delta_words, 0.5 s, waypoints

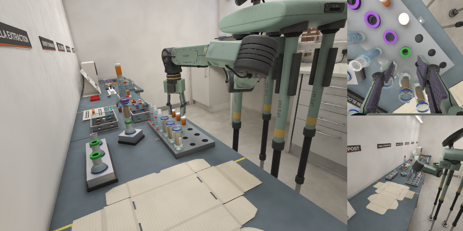R -10 281 789, 0 100 -1, 93 0 -37, 50. Base. Camera 1200, -3 36 93, 100 8 0

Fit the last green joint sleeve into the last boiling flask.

R right 3 down 92 away 4 tipaway 0 B500500500
